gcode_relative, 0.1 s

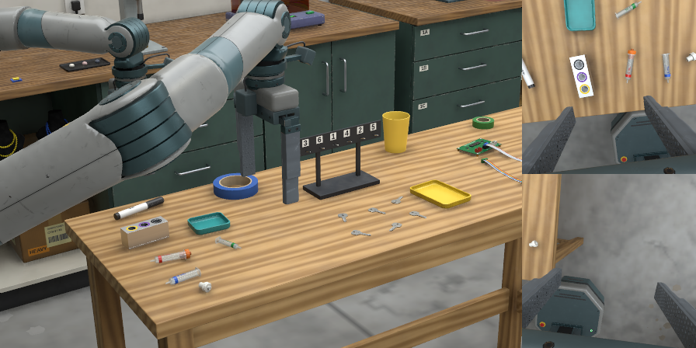R 699 -232 314, 0 0 -100, 0 -100 0, 128. L 646 221 216, -1 1 -100, 3 -100 -1, 94. Camera 61 -1370 857, 45 81 -38, 87 -49 -4

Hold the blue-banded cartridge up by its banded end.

T2 G91 G1 X-0.1 Y-17.0 Z-15.5 A-0.1 B-0.2 C0.3 S71.7
